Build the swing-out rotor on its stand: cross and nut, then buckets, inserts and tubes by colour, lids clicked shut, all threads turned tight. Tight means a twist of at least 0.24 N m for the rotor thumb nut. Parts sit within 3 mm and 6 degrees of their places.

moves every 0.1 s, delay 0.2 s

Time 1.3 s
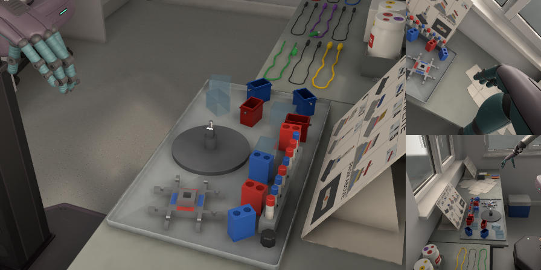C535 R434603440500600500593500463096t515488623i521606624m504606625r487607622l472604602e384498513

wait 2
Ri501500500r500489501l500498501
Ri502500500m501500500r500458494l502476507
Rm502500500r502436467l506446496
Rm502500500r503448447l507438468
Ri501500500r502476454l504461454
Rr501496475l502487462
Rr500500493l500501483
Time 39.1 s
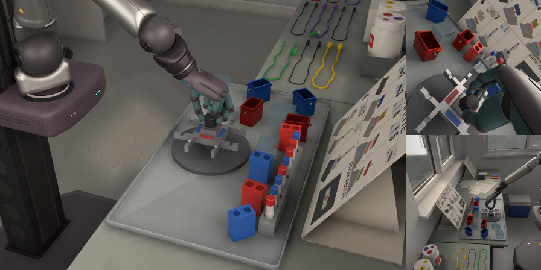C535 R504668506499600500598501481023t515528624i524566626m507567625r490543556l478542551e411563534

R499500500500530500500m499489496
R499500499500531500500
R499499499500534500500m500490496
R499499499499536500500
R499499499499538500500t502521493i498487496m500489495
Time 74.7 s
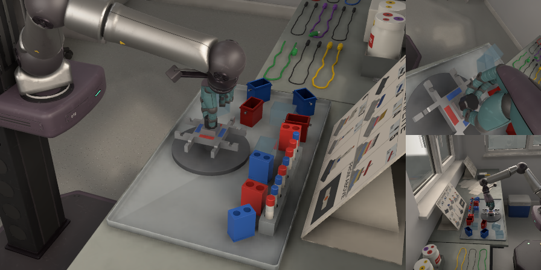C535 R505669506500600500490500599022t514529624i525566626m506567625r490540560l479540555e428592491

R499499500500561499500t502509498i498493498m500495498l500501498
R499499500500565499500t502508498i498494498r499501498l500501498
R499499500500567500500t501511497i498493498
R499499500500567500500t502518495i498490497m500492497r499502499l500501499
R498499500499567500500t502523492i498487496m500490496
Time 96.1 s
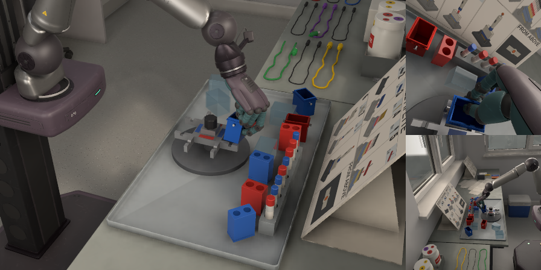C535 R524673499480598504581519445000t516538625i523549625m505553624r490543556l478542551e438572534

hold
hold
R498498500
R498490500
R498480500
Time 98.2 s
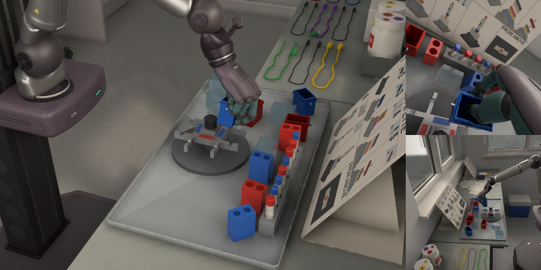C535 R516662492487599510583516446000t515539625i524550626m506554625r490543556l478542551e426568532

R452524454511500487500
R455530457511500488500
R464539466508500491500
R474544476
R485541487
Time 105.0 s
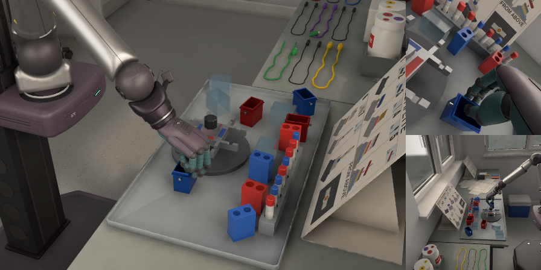C535 R494681472500600500594500467001t515538624i523554625m506554625r490540566l478539560e411570513

Rr500500497l501500497
Ri498492497m499494497r500500497l501500497
hold
R499498501i498493497r500500497l500500498
R499492501
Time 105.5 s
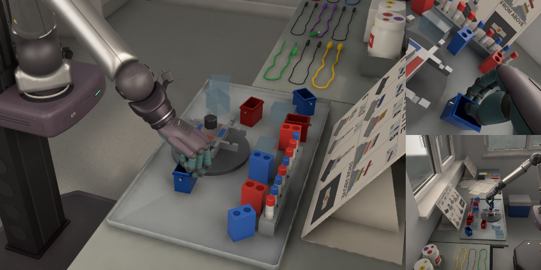C535 R494681472500600500594500467000t515540624i524553625m506554625r490540562l479539555e411570513

R500482501r500501497l500501498
R504468504500501500500
R509456509500501501500
R519452520501501502500r499501498l500501499
R529455529501501503500
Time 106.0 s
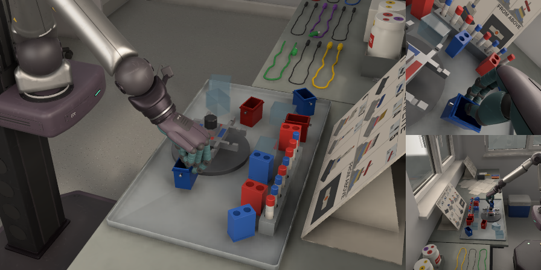C535 R495674473500600500594500467000t515539624i524552625m506553625r490540558l479540553e410568519

R538465538501501503500
R544474542501501503500r500501499l500501499
R546480544
R544486542501501502500
R537497536
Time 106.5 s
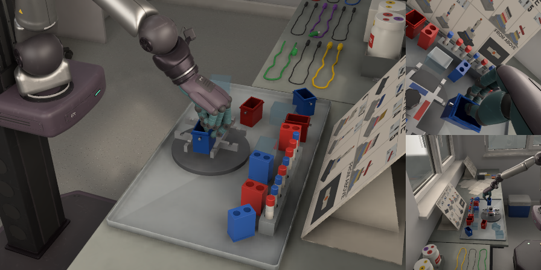C535 R509659486496600502594504466000t515539624i524552625m506553625r490542557l478541551e416565530

R528508528500501501500
R517517518
R509520509
R503515504
hold
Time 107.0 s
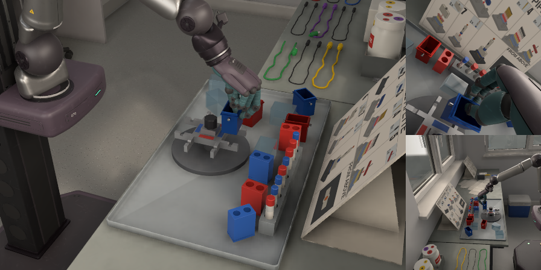C535 R522661498494600502593506465000t515539624i524552625m506553625r490542556l478542551e425567531

hold
hold
hold
R499500499500502500500
R499501499501504500500
R499503499501504500500
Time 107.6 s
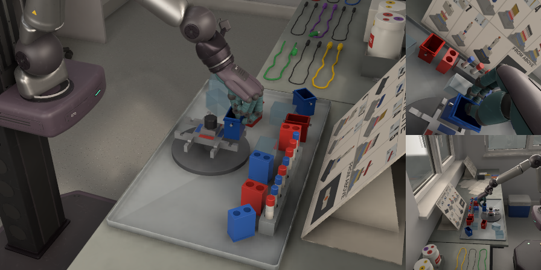C535 R522664499494600502593506465000t515539624i524552625m506553625r490542556l478542551e426568531

R499505500500503500500
R499507500500502500500
R499509500
R499515500
R499521500
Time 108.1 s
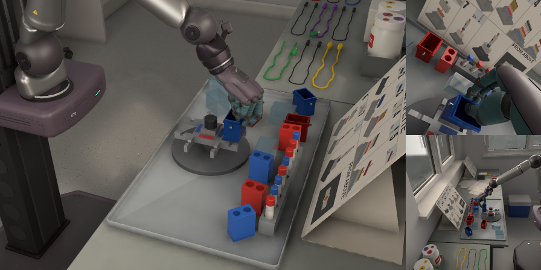C535 R523666499494600503592507460000t515539624i524552625m506553625r490542556l478542551e427568532

R499524500
R498524500
R499520500
R499515500
R499508501
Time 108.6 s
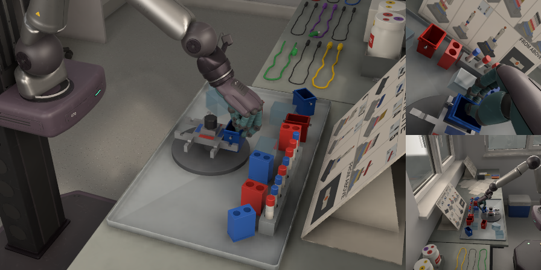C535 R522675499494600503591507460000t515539624i524552625m506553625r490542556l478542551e431570530

hold
R499501500
R499500500
hold
hold
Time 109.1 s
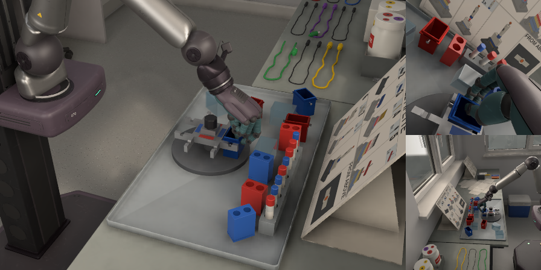C535 R522678499494600503592507460000t515539624i524552625m506553625r490542556l478542551e433571530

Rt501507498i499497499m500497499
Rt500499500i500499500m500499500
Rt500498500i500502500m500502500
Rt500496500i500504500m500504500
Rt500495500i500508500m500507500r500499502l500499501
Rt500494500l501497503
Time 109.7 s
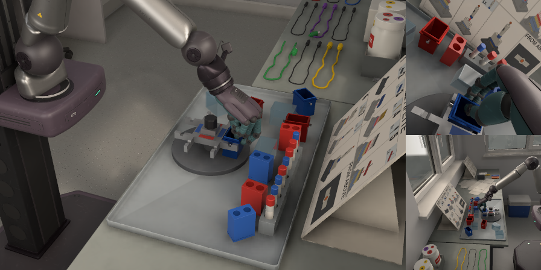C535 R523678499494600503591507460002t515537624i524554625m506555625r490542556l478542551e433571530

Rt500497500r500499506l501498505
Rl500499503
Rl500500502
Rr500500502l500500502
R499495500m501500500r500500502
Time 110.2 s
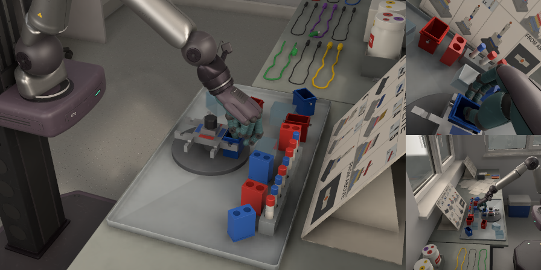C535 R522678499494600503591507460014t515532624i524561625m506561625r490540562l478539555e433571530

R499488500r500500502
R500479501500499499500r500500502l500500502
R502473504500497499500r500500502
R508475511499494498500
R516484521499490496500l501500501
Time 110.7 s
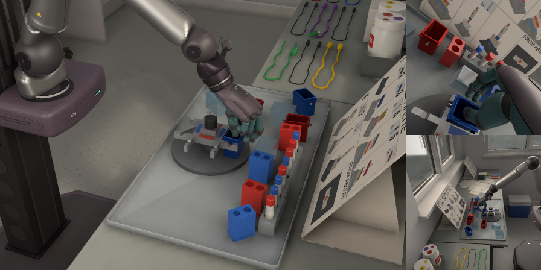C535 R523674499494600503592506461014t515532624i524561625m507561625r490540565l478539558e430570530

R524494532498485495500
R530500540498482494500
R534503545498480493500
R536504547499479492500
R537503547500479492500
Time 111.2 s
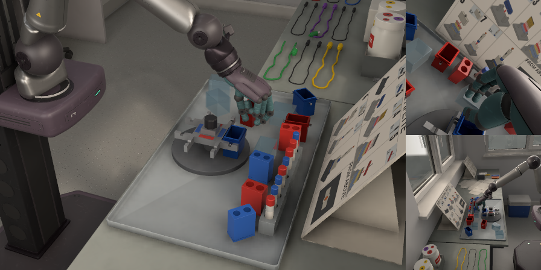C535 R531669510500600500597500477014t515532624i524561625m507561625r490540566l479539559e432571529

R536503547500479492500
R536503547501478492500
R536503547501478492500
R536503545502479492500
R535503544502480492500
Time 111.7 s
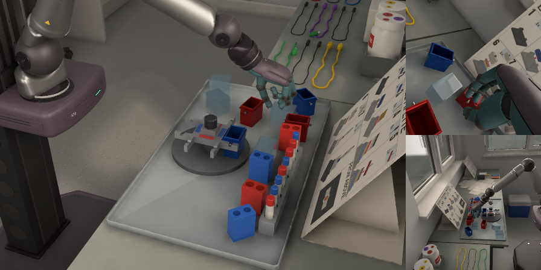C535 R548671529510600501599490508014t515532624i524561625m507561625r490541566l479539559e440578522

R530503539502482493500
R524502531502485494500e521529480
R516501521501490496500e515522485
hold
hold
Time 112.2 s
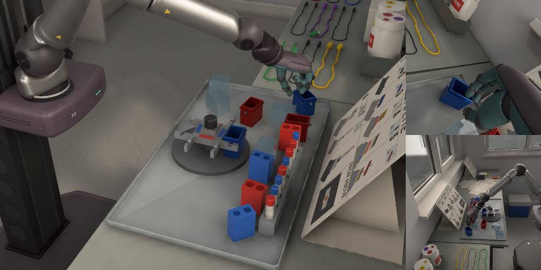C535 R561672545518598506592481533014t515532624i524561625m507561625r490541566l479539559e450589513

hold
hold
R499499500
hold
hold
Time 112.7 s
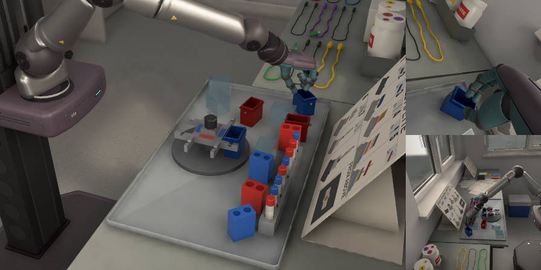C535 R563673547519598507591479535014t515532624i524561625m507561625r490541566l479539559e451590512

hold
hold
hold
hold
hold
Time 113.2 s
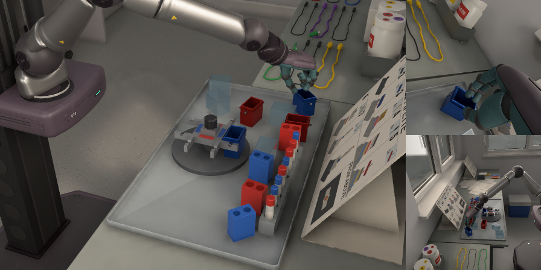C535 R563673547519598507591479535014t515532624i524561625m507561625r490541566l479539559e451590512

hold
hold
hold
hold
hold
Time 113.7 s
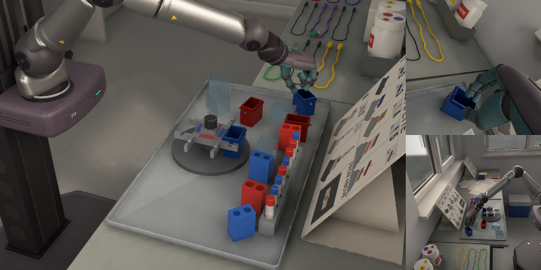C535 R563673547519598507591479535014t515532624i524561625m507561625r490541566l479539559e451590512

hold
hold
R499503500t500502500i500498500m500499500
R499508500t501507498i499496499m499497499r500500498l500500499
R499515500t500502500i500498500m500499500r500499500l500500501
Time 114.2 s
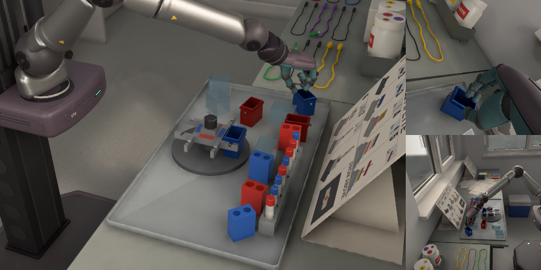C535 R563673547519598507591479535014t515532624i524561625m507561625r490541566l479539559e451590512

R499519500t501506498i499496499m500496499r500500499l500500499
R499519499t500497501i500501500m500501500r500500501l500500501
R499516499
R499509499m500502501
R499505500
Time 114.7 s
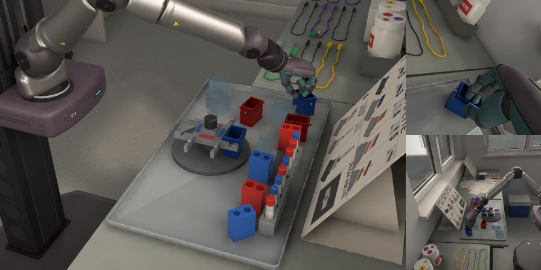C535 R563679547519598507591480535007t516537623i523558625m506558624r490540565l479539559e453593511

hold
hold
hold
hold
hold
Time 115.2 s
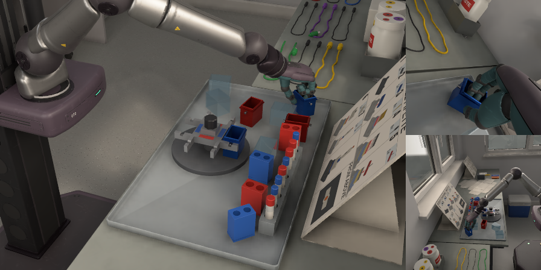C535 R563681547519598507591479535011t515534624i523559625m506560625r490540566l479539560e453594511

hold
hold
hold
hold
hold
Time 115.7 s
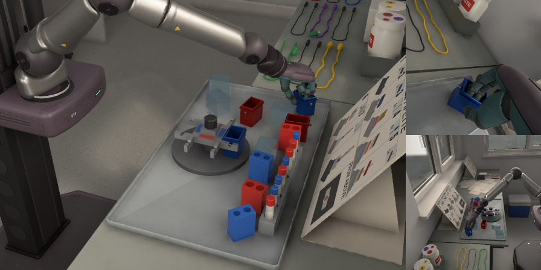C535 R563681547519598507591479535011t515534624i523559625m506559625r490540566l479539560e453594511

hold
hold
hold
hold
hold
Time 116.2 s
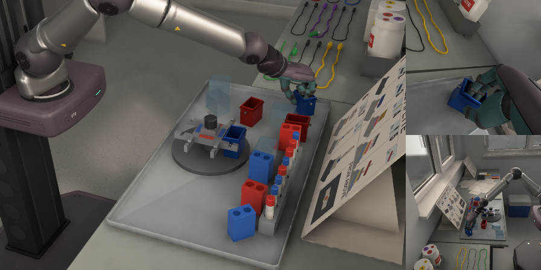C535 R563681547519598507591479535011t515534624i523559625m506559625r490540566l479539560e453594511

hold
hold
hold
hold
hold
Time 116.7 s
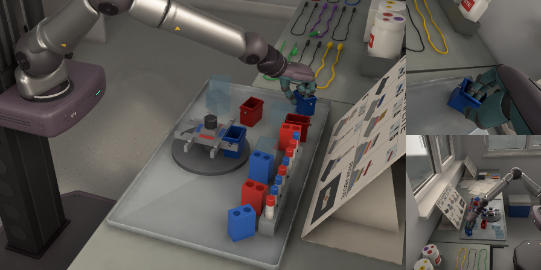C535 R563681547519598507591479535011t515534624i523559625m506559625r490540566l479539560e453594511

hold
hold
hold
hold
hold
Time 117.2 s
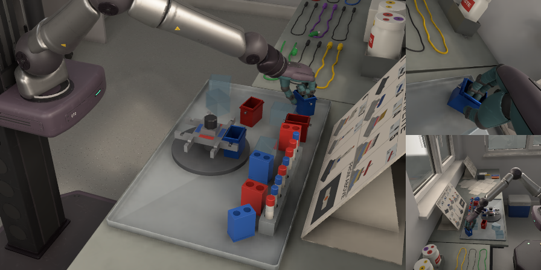C535 R563681547519598507591479535011t515534624i523559625m506559625r490540566l479539560e453594511

hold
hold
hold
hold
Rt500502500i500499500m500498500
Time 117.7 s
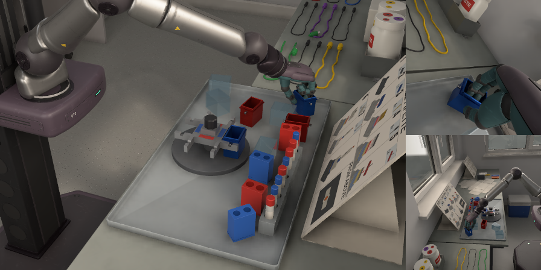C535 R563681547519598507591479535011t515534624i523559625m506559625r490540566l479539560e453594511

Rt500504500i500496500m500495500
hold
Rt500504500i500496500m500495500
Rt500504500i500496500m500500499
Ri500496500m500501500
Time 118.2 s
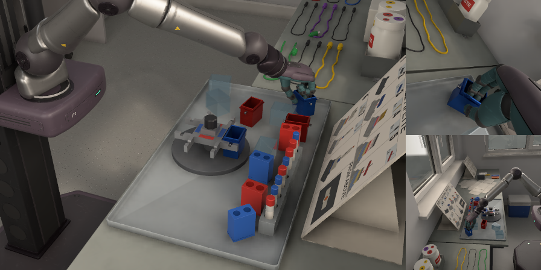C535 R563681547519598507591479535004t516537624i523556625m506556625r490540566l479539560e454594511

Rt499499500i500495500
Rt500504498i499498499m500496499
Rt501510497i499496498m499493498r500500497l500500497
Rt502515495i498495497m499492497l501500497
Rr500500497
